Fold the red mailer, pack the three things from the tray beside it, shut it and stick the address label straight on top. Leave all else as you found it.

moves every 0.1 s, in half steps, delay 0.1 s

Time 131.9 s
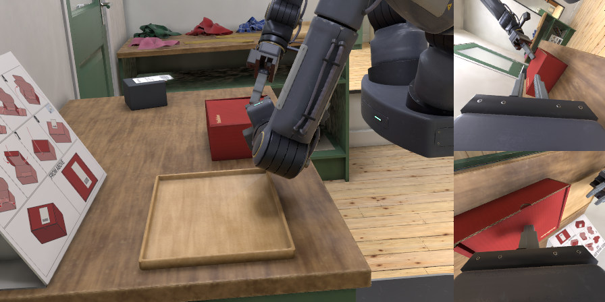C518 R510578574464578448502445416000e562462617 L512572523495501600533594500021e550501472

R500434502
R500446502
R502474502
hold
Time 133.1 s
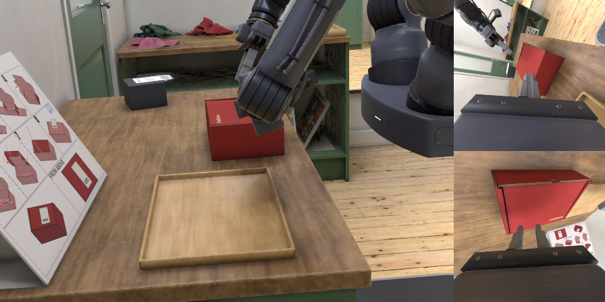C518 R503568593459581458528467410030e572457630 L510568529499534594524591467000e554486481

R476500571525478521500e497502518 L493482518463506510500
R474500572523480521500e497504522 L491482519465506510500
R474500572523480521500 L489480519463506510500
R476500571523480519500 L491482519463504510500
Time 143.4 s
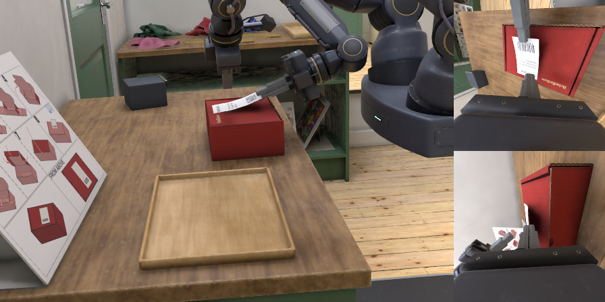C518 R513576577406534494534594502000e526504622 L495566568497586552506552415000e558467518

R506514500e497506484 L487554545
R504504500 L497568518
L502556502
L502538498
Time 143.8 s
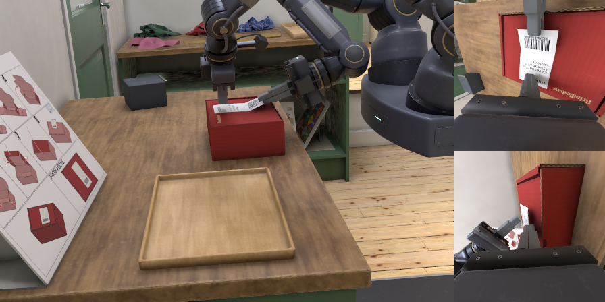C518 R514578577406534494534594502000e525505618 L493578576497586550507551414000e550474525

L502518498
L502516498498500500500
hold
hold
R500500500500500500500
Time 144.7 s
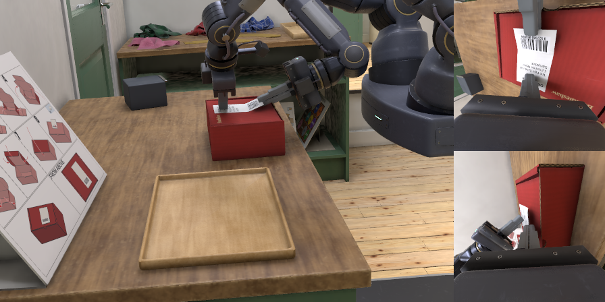C518 R514579577406535494534594503000e525505618 L493580576496586551506551414000e548476525

R502498500500500500509
hold
hold
hold
hold
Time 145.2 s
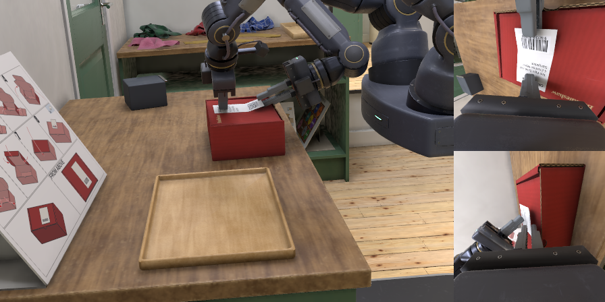C518 R513578577406534494534594502008e525505618 L493580576496586551506551414000e548476525

R514494505e504488492
R543482518500498494500e521456475
R560466539501498488500e537422490
R540458562501500478500e556394565
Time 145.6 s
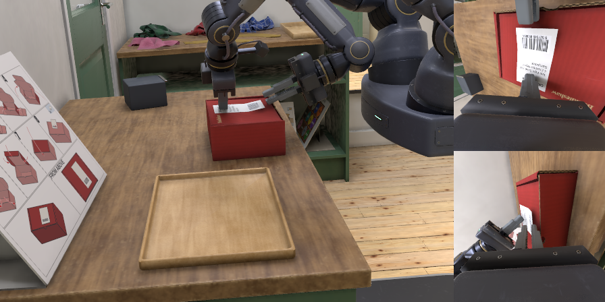C518 R519576580407537493537593503008e527502616 L493580576496586551506551414000e548476525

R514458577502500472500e578382638 L502514498
R507458580502500472500e609382658 L504504498
R506462572503500474500 L508494500
R506464566503500474500 L516488499
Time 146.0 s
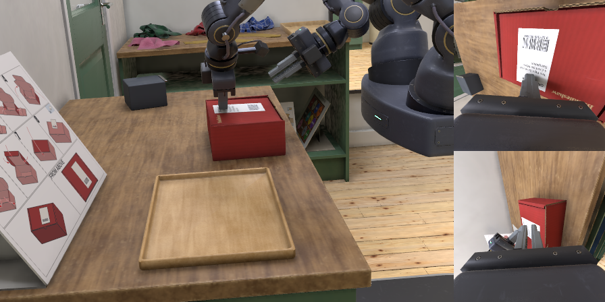C518 R523568595416554494554584504008e543478638 L493580576496586551506551414000e548476525

R510464566503500474500 L536488500
R510462566503500474500 L552494501
R507466552501500480500 L550504503
R503480524497500490500 L526518501
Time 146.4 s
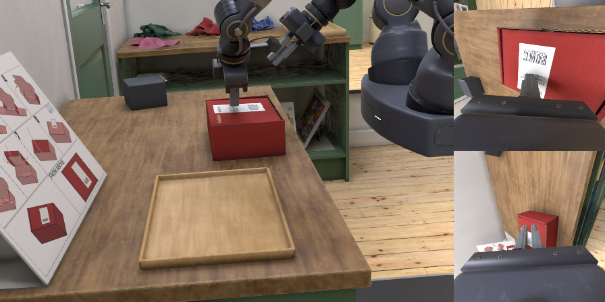C518 R524560609427569496568573506008e583459655 L501578577497586550506550414000e552472524

R500494506 L508524500
L500516498
L502510498
L506496500
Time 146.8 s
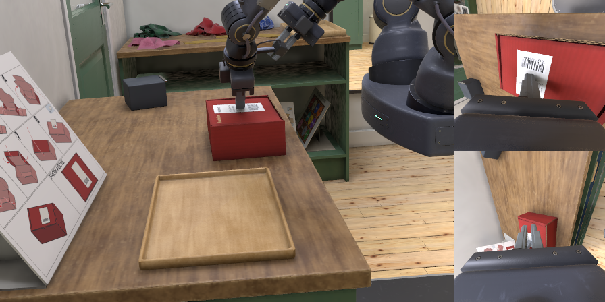C518 R524559611429571495570571505008e594457654 L503580577496586551506551414000e552472523

L520486501
L550488503
L562498502
L540516502
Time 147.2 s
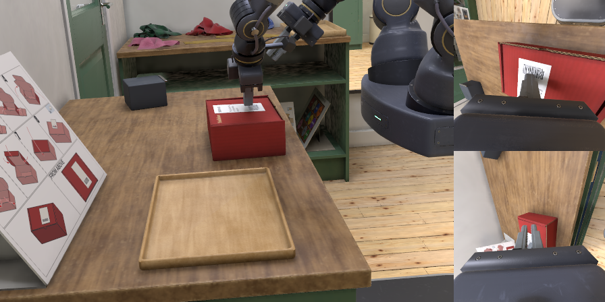C518 R524559611429571495570571505008e595457654 L509579577497586550506550414000e555469523

L512524501
L500518498
L500508498
L500490498
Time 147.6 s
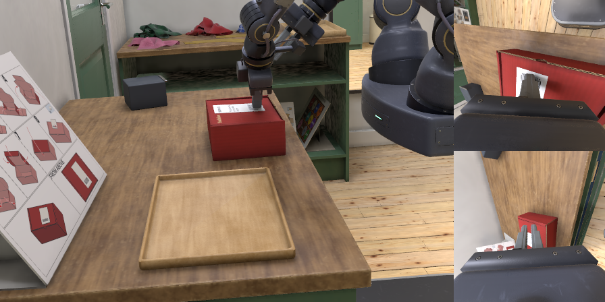C518 R524559611429570495570571505008e594457654 L512580577496586551506551414000e555469521

L500480498
L502482500
hold
hold
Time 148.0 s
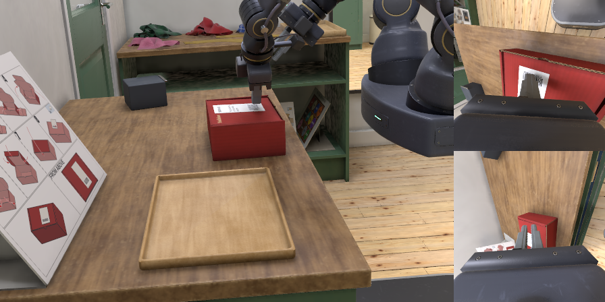C518 R524559611429571495570571505008e594457654 L512578577497586550506550414000e557467522

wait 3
R502500500
hold
hold
R502500500500500500540 L501460488500500500540
R502500500500500500540 L502426472502500500540
R504498500500500500540 L507428440504500502540
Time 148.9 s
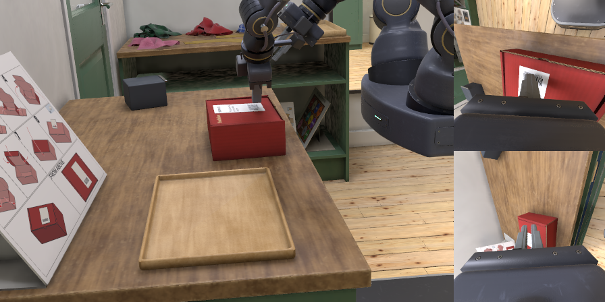C518 R524559611429571495570571505008e594457654 L512575577497586550506550414000e559466521

R502498500502500500540 L511450411504500500540
R502498498502500500540 L510464397504500500540
R502498498500500500540 L508464395506500500540e543488449
R502498500500498500534 L510466397506500500539e542490458
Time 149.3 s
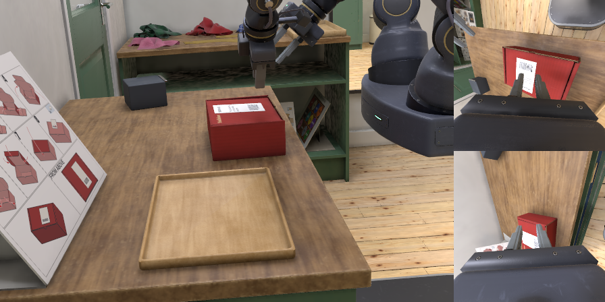C518 R524559611430571495571571505037e594457654 L513563560496585553506553415031e571460510

L510464395506500500500
L510464395504500500500
L508466401504500502500
L507480440
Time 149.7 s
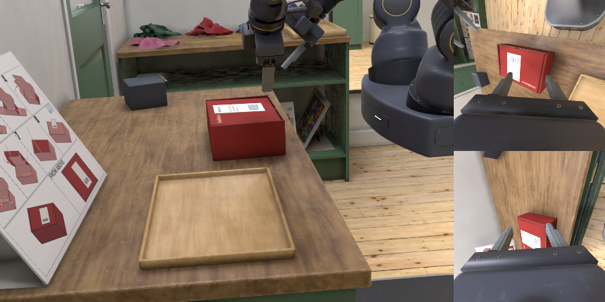C518 R524559611430571495571571506071e595457654 L515555538496582556506557418070e580459501

L503492480
hold
L502500502
hold
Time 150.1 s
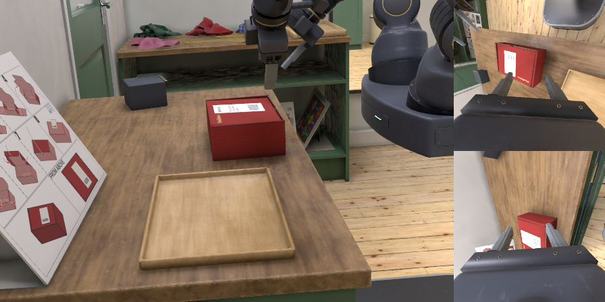C518 R524559611430571495571570506071e595457654 L516552530495582557506558419070e582459499

hold
hold
hold
hold
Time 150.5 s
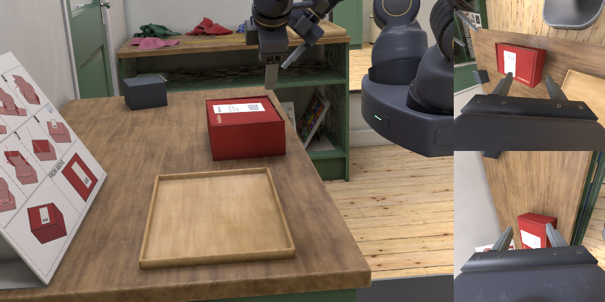C518 R524559611430571495571571506071e595457654 L516553530495582557506558418070e582459499

hold
hold
hold
hold
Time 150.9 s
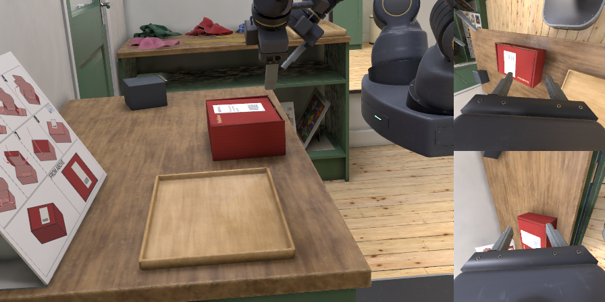C518 R524559611430571495571571506071e595457654 L516553530495582557506557418070e582459499

done
